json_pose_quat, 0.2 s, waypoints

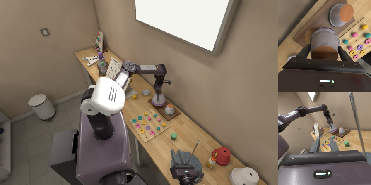R 374 -38 275, 8 100 -3, 90 -9 -42, 33. L 489 532 127, -3 -15 -99, -45 -88 14, 92. Base. Camera 128 -332 1034, 15 72 -68, 97 -24 -4
{"right": {"position": [0.374, -0.038, 0.275], "rotation": [0.571, -0.621, -0.361, -0.397], "gripper": 0.033}, "left": {"position": [0.489, 0.532, 0.127], "rotation": [0.075, 0.969, -0.234, 0.002], "gripper": 0.092}, "base": [0.000, 0.000, 0.000]}

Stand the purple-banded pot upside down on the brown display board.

{"right": {"position": [0.373, -0.038, 0.275]}, "left": {"position": [0.502, 0.555, 0.114], "rotation": [0.023, 0.972, -0.234, -0.005], "gripper": 0.082}}
